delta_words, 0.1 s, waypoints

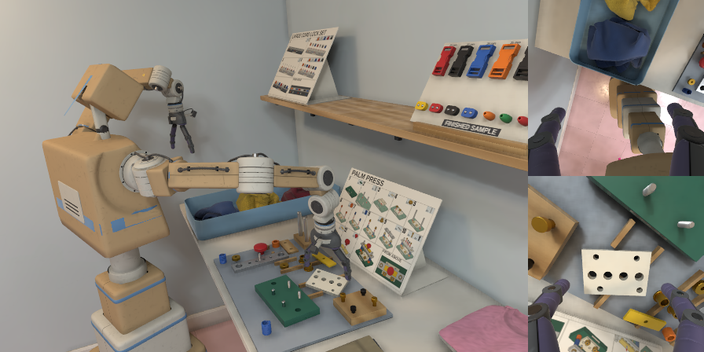R 122 663 1098, 0 99 16, -82 -9 56, 118, tips 0 -68 146, 0 67 147. L -368 365 1617, 0 100 0, 67 0 -74, 126, tips 0 75 146, 0 -74 147. Base. Camera 1497, -3 30 95, 99 10 0

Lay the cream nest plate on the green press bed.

R down 18 away 2 tipaway 0 close 1t500501500i500500499 L right 0 tipaway 0 B500501500
